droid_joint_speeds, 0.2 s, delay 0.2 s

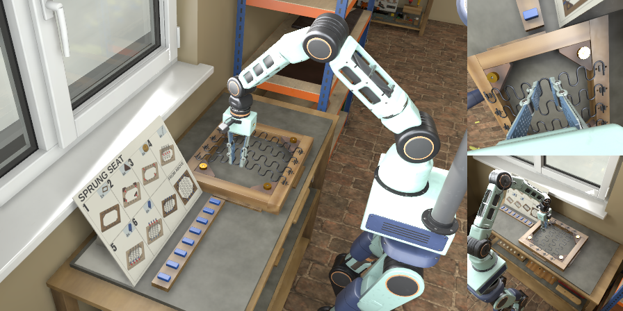R joints -12 45 -25 99 26 43 65, 541 -50 102, -1 0 -100, 100 0 -1, 25. Torso joints 411. Base. Camera 115 1137 1070, 28 -75 -60, -92 -38 5

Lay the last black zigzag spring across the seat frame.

[0.02, 0.04, 0.02, 0.00, 0.02, -0.04, -0.02, 0.87, 0.000, 0.000, 0.000, 0.00]
